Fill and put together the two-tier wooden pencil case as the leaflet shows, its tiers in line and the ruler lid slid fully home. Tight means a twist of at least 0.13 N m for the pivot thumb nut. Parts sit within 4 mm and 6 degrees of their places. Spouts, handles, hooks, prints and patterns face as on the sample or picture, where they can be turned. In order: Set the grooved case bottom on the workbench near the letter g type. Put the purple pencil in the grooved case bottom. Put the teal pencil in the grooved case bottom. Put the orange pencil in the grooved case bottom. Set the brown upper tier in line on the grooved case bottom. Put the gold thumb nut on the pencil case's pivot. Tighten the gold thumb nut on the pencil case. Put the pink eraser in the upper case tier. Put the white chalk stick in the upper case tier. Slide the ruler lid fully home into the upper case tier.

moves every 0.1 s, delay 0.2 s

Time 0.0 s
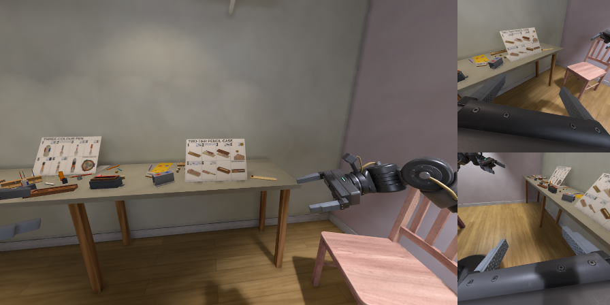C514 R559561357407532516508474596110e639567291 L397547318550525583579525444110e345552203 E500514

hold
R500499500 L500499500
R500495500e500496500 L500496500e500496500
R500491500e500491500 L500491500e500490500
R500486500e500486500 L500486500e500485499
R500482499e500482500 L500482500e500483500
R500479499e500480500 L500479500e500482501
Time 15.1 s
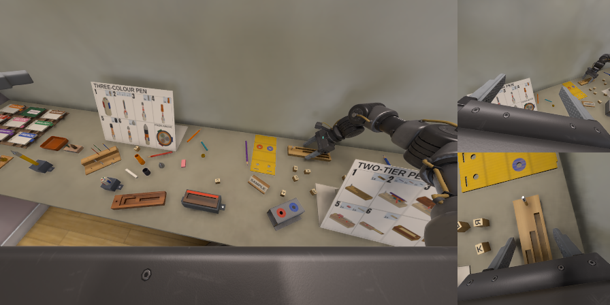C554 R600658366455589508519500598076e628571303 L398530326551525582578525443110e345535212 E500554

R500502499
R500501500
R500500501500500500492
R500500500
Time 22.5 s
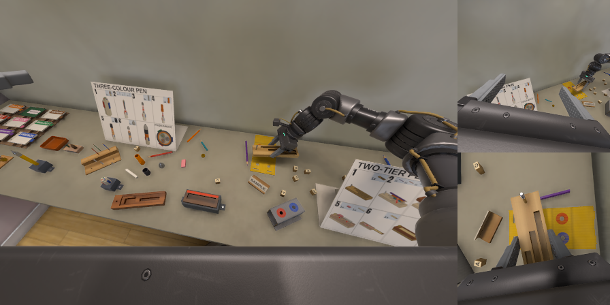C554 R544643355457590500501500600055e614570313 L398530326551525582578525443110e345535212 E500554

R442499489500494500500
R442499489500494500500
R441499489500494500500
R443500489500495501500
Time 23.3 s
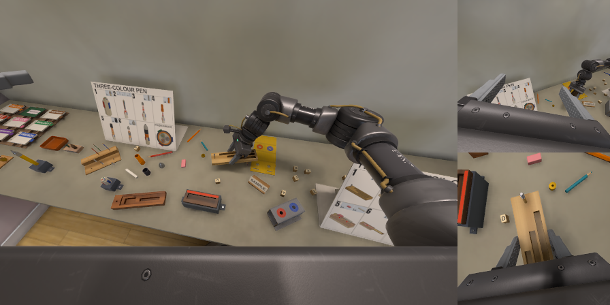C554 R499644346457590494486500599055e583573325 L398530326551525582578525443110e345535212 E500554

R473519494500497500500
R487526497
R496528500
R501525500
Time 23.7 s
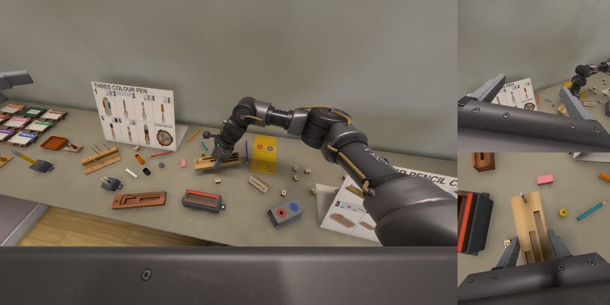C554 R482648343457590491480501598055e567576326 L398530326551525582578525443110e345535212 E500554

R501518500
R500512500
R500507500500500500513
hold
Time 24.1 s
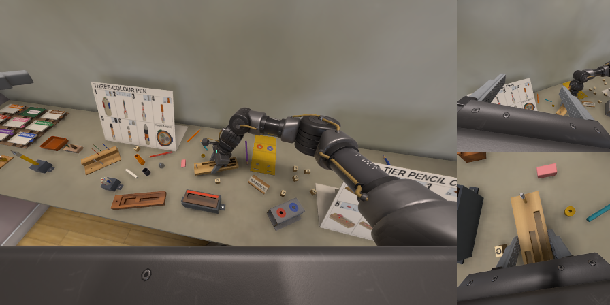C554 R481659343457590491480500598055e564581324 L398530326551525582578525443110e345535212 E500554

R501500500
hold
hold
hold
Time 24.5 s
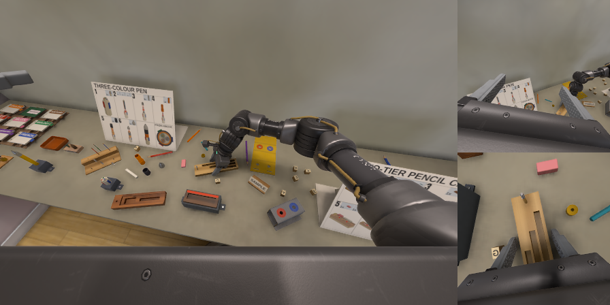C554 R481660343457590491480500598068e564582324 L398530326551525582578525443110e345535212 E500554

R500489500
R500478500
R501468501500501500500
R503466500500503499492
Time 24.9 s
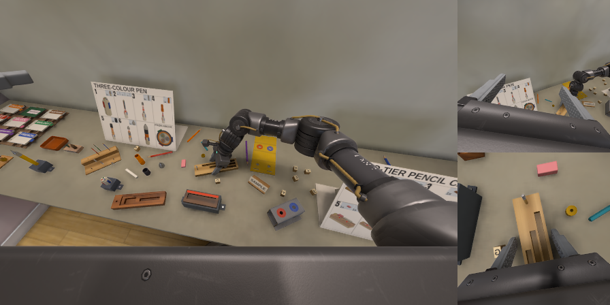C554 R481657343457590491480500598068e564581324 L398530326551525582578525443110e345535212 E500554

R507470503499508497500
R512481505498512496500
R514491506498516495492
R516497506499518495500
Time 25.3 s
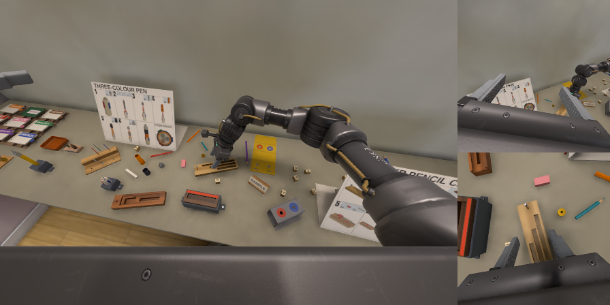C554 R483644344459591494490502599060e568573327 L398530326551525582578525443110e345535212 E500554

R518500507499520495492
R518501507499520495500
R517500507499520495492
R517500507499520496500e506491502
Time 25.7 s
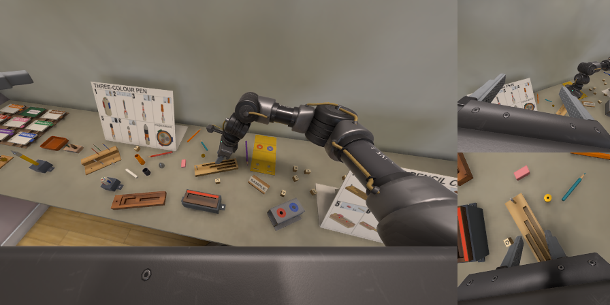C554 R489643347465593502514503599044e571573326 L398530326551525582578525443110e345535212 E500554

R517500507500520496492e507489502
R517500508501520497500e507489502
R517500507501520498496e507489502
R518500507501521498500e508492501
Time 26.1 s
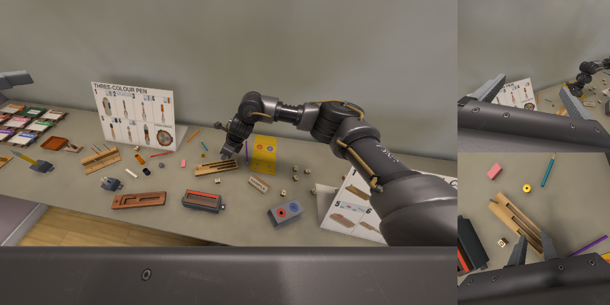C554 R497644350473595512545502589028e574570327 L398530326551525582578525443110e345535212 E500554

R518500507501520498500e505493501
R517500507502520498500e503488502
R517499507503520499500
R517499507503521500500
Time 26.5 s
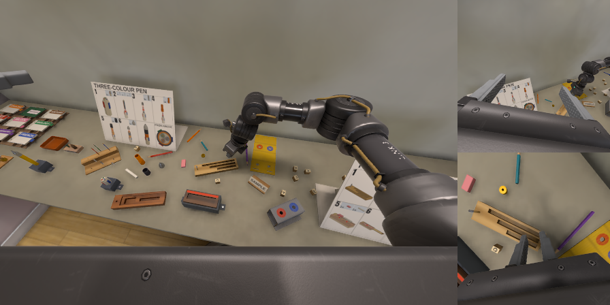C554 R504644353480596521569499573024e576565328 L398530326551525582578525443110e345535212 E500554

R517500507503520500500e504492501
R518500508503520501500e503490501
R518500508504520501500e504492501
R517500507504520501500e504493501
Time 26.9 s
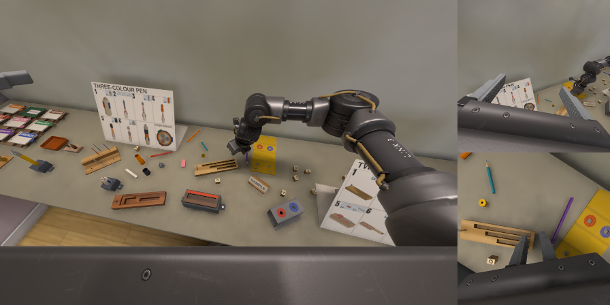C554 R510643356486595529585496553024e578564328 L398530326551525582578525443110e345535212 E500554

R517499507505520502500e502490501
R517500507505520502500
R517502507505519503500
R515503506505518503500e502500500
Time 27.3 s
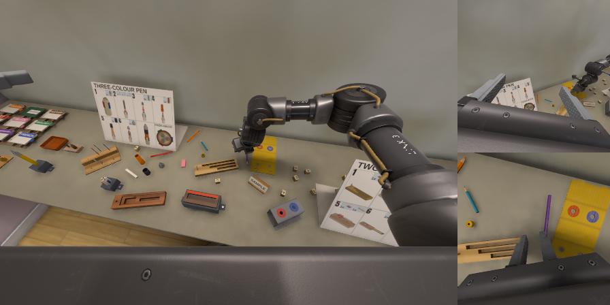C554 R519643359495592539597497522024e580560328 L398530326551525582578525443110e345535212 E500554

R513509505504514502500e499497501
R509516503503510502500e497502500
R505519502502505501500e500510499
R502519501501502500500
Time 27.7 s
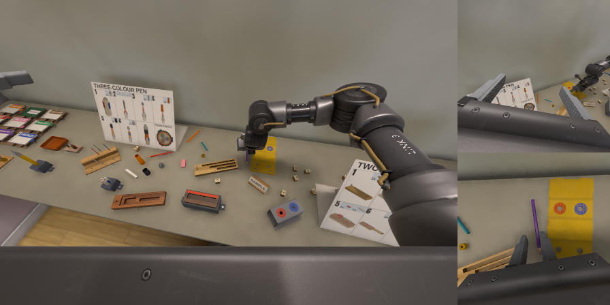C554 R524647361500589545600500501024e580560328 L398530326551525582578525443110e345535212 E500554

R501512500
hold
hold
hold
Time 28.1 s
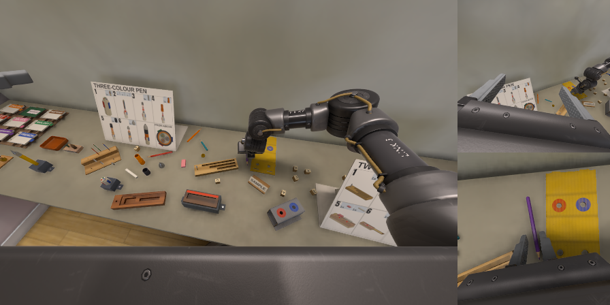C554 R524652361501589545600500499024e579564327 L398530326551525582578525443110e345535212 E500554

R500506502
R500512503500501500500
R500517503
R500517503500501501500
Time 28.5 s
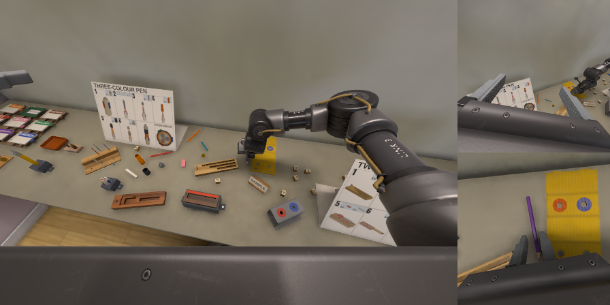C554 R524654362501589545600500499024e579565327 L398530326551525582578525443110e345535212 E500554

R500513502500501501500
R500509500500501500496
R500505500
R500503500500500500496
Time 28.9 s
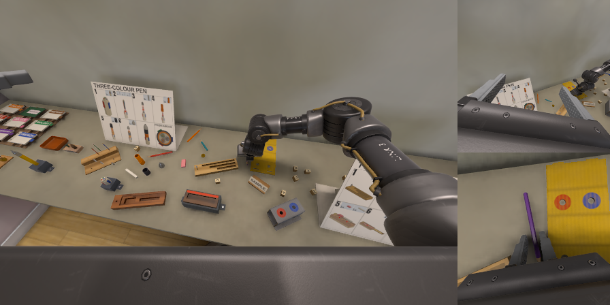C554 R524660363501589545600500498024e579569327 L398530326551525582578525443110e345535212 E500554

R500501500500500500496
hold
R500500500500500500496
hold
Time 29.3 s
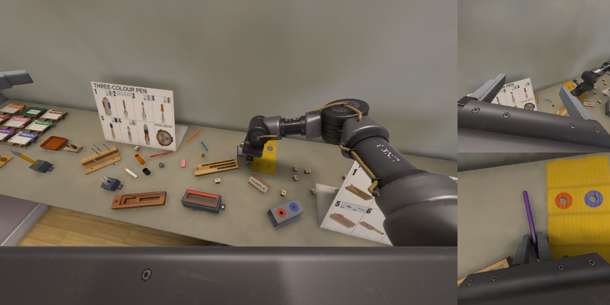C554 R524661363501589545600500497016e578570326 L398530326551525582578525443110e345535212 E500554

R500500500500500500497
hold
R501499500500500500497
hold
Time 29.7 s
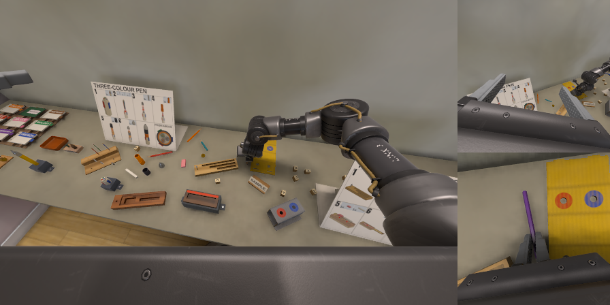C554 R524661363501589545600500497010e578570327 L398530326551525582578525443110e345535212 E500554

hold
hold
R500490500
R500478500
R499467499500499500500
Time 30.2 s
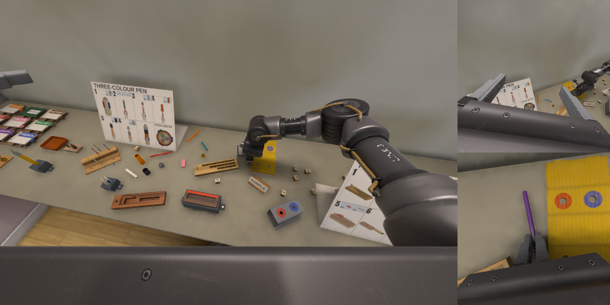C554 R524661363501589545600500497009e578570327 L398530326551525582578525443110e345535212 E500554

R498464498499497499500
R496468498498493498500
R493478498496489497500
R490490496495485497500
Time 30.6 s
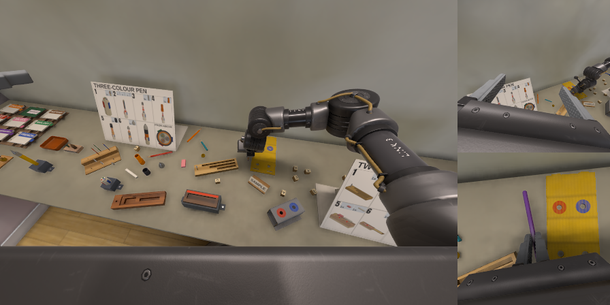C554 R524649362501589545600500499009e579562328 L398530326551525582578525443110e345535212 E500554

R488497495495482497500
R488500495495481496500
R487500495495480497500
R487500495495480498500
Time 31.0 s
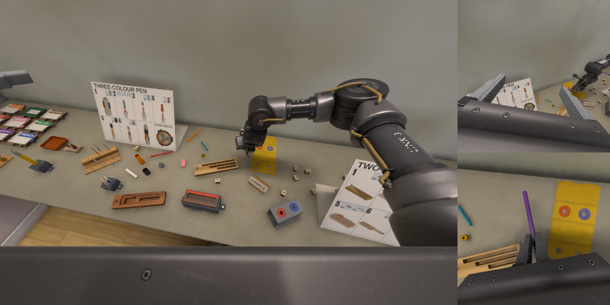C554 R520643361496592539598496519009e579557328 L398530326551525582578525443110e345535212 E500554

R488500495495480498500e496492501
R488500495496480498500e496494501
R487500494497480498500e496495501
R487500494497480499500
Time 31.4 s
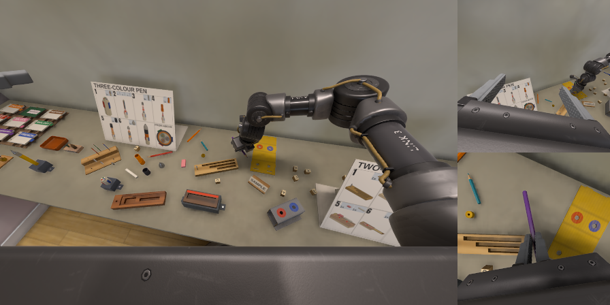C554 R514643359489595529587494550009e577554329 L398530326551525582578525443110e345535212 E500554

R487499495497480500500
R488500495497480500500
R488500495497480500500
R488500495498479501500
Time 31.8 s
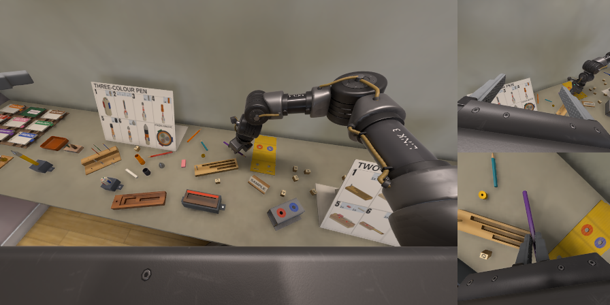C554 R510644357484596522571496570009e576554329 L398530326551525582578525443110e345535212 E500554

R487499494498479502500
R488500494498480502500
R488500495499480502500
R488500495499480503500
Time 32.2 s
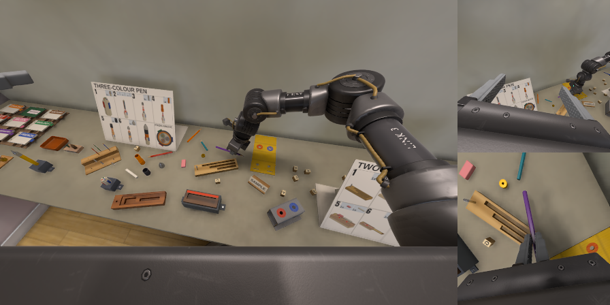C554 R505644354478597513547499588009e574553329 L398530326551525582578525443110e345535212 E500554

R487500495499480503500
R487500494500480503500
R487500495501480504500
R488500495500480505500
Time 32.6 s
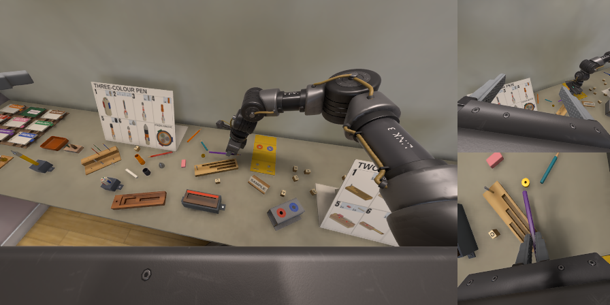C554 R499644352471596503517502599009e571553330 L398530326551525582578525443110e345535212 E500554

R488501495500481505500
R490506495501484504500
R492512497501488503500
R496516498500493502500
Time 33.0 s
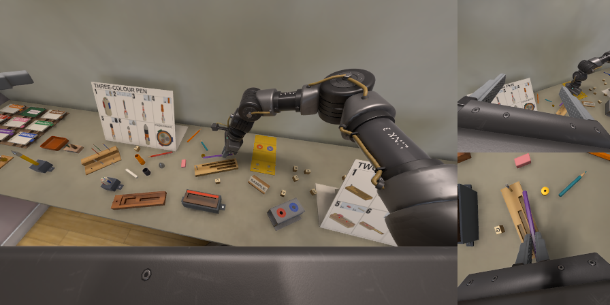C554 R494644350466594496492502600009e569553330 L398530326551525582578525443110e345535212 E500554

R498516499500496501500
R500510499
R500504500
hold
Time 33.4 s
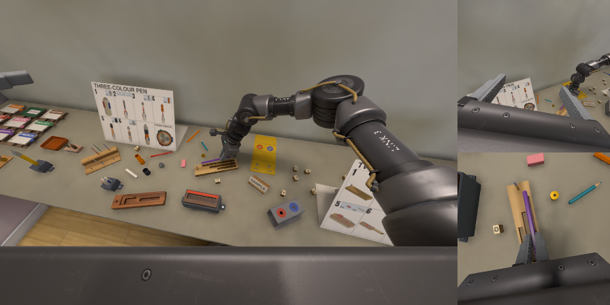C554 R492650349464593492479500598009e567557329 L398530326551525582578525443110e345535212 E500554

hold
hold
R501502500
R501504500499501500500
R501507500498501499500
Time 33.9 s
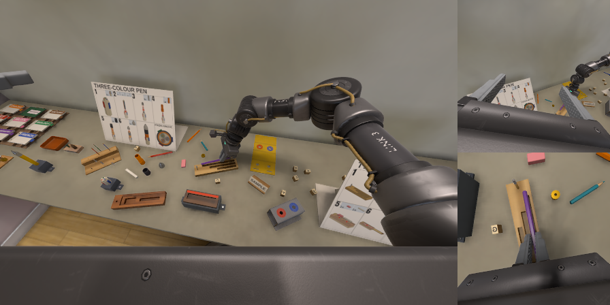C554 R492651349464593492479500598009e567558329 L398530326551525582578525443110e345535212 E500554

R501509500
R501511501499500499500
R500511500
R500508500
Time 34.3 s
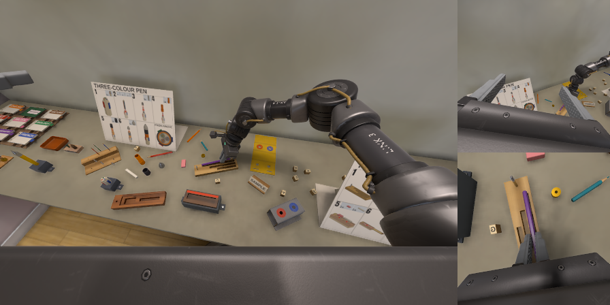C554 R492654349465593491480502598009e565560329 L398530326551525582578525443110e345535212 E500554

R500505499500500500505
hold
hold
hold
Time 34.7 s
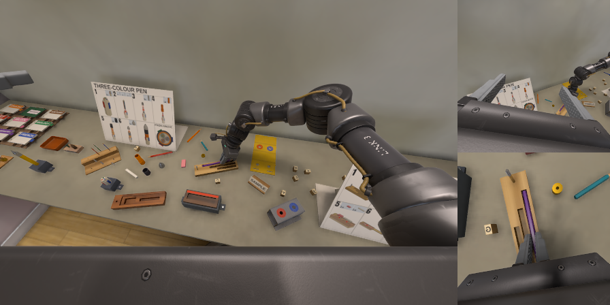C554 R492657349465593490480503598013e564562329 L398530326551525582578525443110e345535212 E500554

hold
hold
R500494500 L503505504498499500460
R500488500 L507513509495498499460
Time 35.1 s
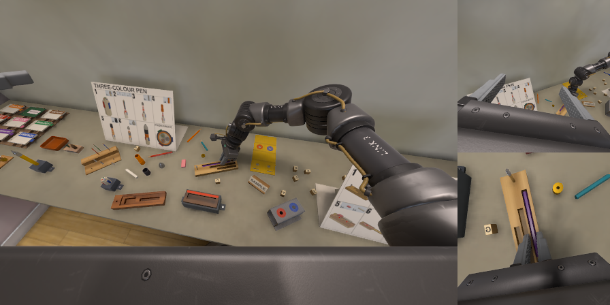C554 R492657349465593490480503598014e564562329 L398530326551525582578525443110e345535212 E500554

R502479500 L512524517491496498460
R505473499500501499500 L516533525488494498460
R515473495501505498500 L520540530486493498460
R527479490502509497500 L522543531485491497461
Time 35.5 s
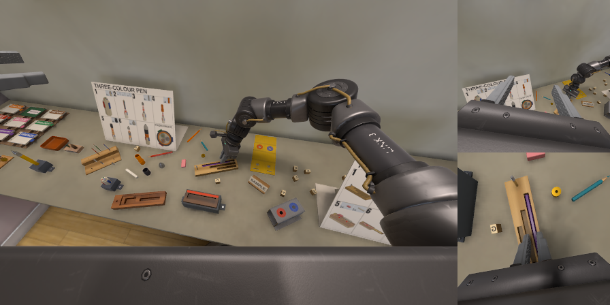C554 R492651349465593490480503598014e565559329 L401537331549532581581519444070e343535218 E500554

R541487485502512497500 L523544530485490497500
R551493481502515496500 L524544529485489498500
R554495479503517496500e549490491 L524544528485489498500e519525578
R554496479504517496500 L525543527486488498500e522511567
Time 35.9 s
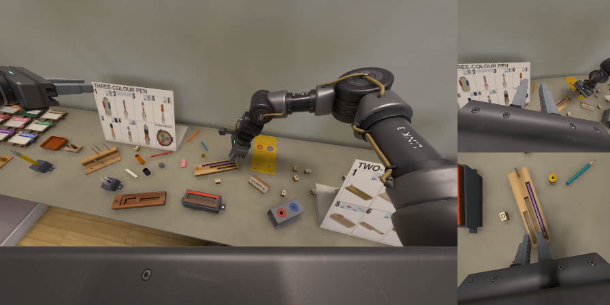C554 R506643344468595498494500600014e578552329 L410555343540547579588504453024e342546246 E500554

R552497479503517496500 L525544525486487499500e523501560
R548497481503515497500 L525544524487487499500e526494554
R537498486502512498500 L527545523487486499500e530491553
R524499491502508499500 L528546522488486499500e532488549
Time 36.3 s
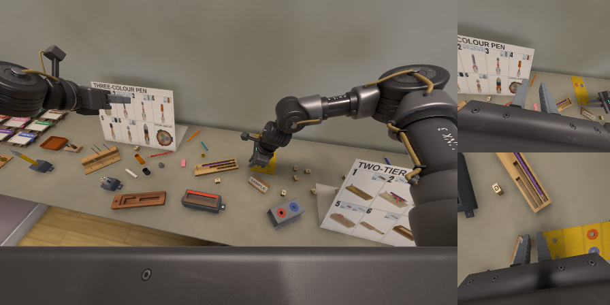C554 R529641335475596511521494598014e602547323 L421575356528563573595492471024e352552280 E500554

R511500496 L528546519488486500500e535486549
R503500499500501499500 L528546518489485500500e540483548
L529544516490484500500e546482547
L531546514490484500500e551482544
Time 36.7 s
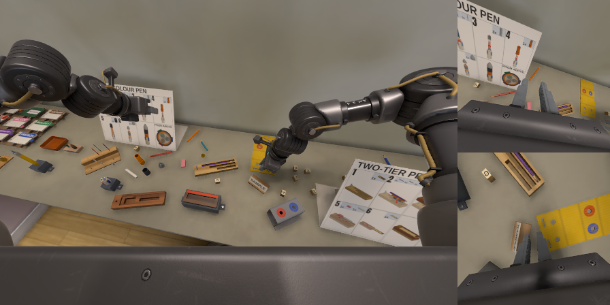C554 R536641333477596515528492596014e607547320 L433595364514574565599488492024e367547300 E500554

R501501499 L532546512490484501500e556485541
L532544511491484501500e561485538
L532543509492483501500e566487534
L532545507493483502500e571495530
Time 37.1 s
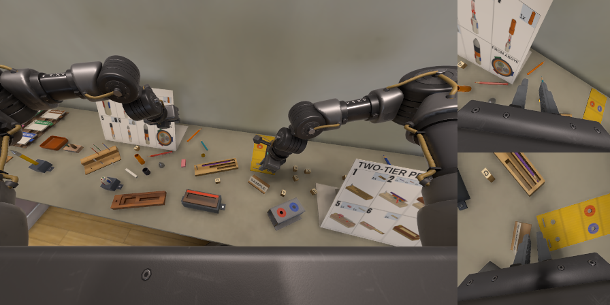C554 R536641333477596514528492596014e607547320 L444611369501582557598489514024e383542314 E500554

L532544507494483503500e573506525
L533544506494484503500e573513519
L531543505495485503500e568521513
L527541504497486503500
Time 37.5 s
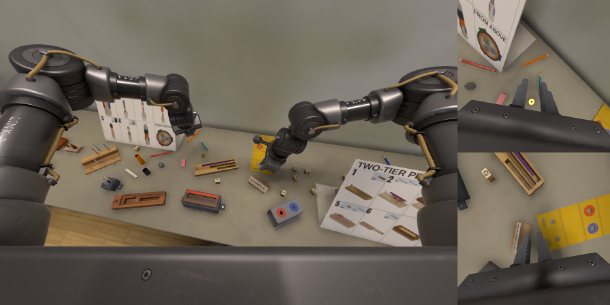C554 R536641333477596514528492596014e607547321 L457630373486587547592495538024e412540326 E500554

L519539503498490502500
L512535501499494501500
L505525500
L501515500
